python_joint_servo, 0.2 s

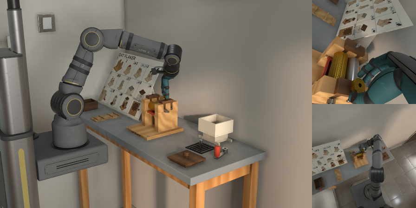R joints -6 20 -37 92 49 80 -106, 472 -72 168, 1 -1 -100, 44 90 -1, 29, tips 13 18 105, 20 60 105, 5 60 105. Torso joints 460. Base. Camera -492 -1412 610, 54 79 -28, 83 -56 -1
arm.servo_j([-0.099, 0.343, -0.641, 1.601, 0.857, 1.389, -1.852])
arm.gripper.move(0.029)
arm.move_thumb(0.013, 0.018, 0.105)
arm.move_index(0.020, 0.060, 0.105)
arm.move_middle(0.005, 0.060, 0.105)
torso.move(0.460)
base.move(0.000, 0.000, 0.000)

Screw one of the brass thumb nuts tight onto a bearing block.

arm.servo_j([0.000, 0.588, -0.579, 1.265, 0.811, 1.791, -2.240])
